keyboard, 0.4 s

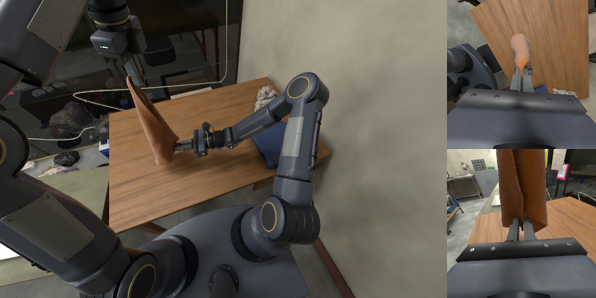R -190 580 381, -98 17 -9, -9 0 100, 10. L -220 262 381, -5 100 1, 13 0 99, 3. Base. Head -17 57. Camera 1504, 0 84 54, 100 0 0

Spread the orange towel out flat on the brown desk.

R> a2 f1 s1 x5 L> x3
